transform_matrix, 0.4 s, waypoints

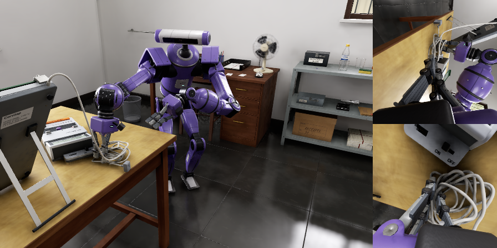R 762 -533 795, 16 -18 -97, -63 74 -24, 9. L 638 -294 866, 41 -82 -41, 41 -24 88, 0. Camera 1815 -474 1376, -88 26 -40, 28 96 1
right matrix: -0.764 -0.626 0.157 0.762 -0.645 0.742 -0.180 -0.533 -0.003 -0.239 -0.971 0.795; gripper: 0.009
left matrix: 0.819 0.407 0.406 0.638 0.524 -0.239 -0.818 -0.294 -0.236 0.882 -0.409 0.866; gripper: 0.000

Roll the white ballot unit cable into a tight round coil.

right matrix: -0.760 -0.631 0.156 0.762 -0.650 0.737 -0.184 -0.532 0.001 -0.241 -0.970 0.798; gripper: 0.048
left matrix: 0.819 0.407 0.405 0.638 0.524 -0.239 -0.818 -0.294 -0.236 0.882 -0.409 0.866
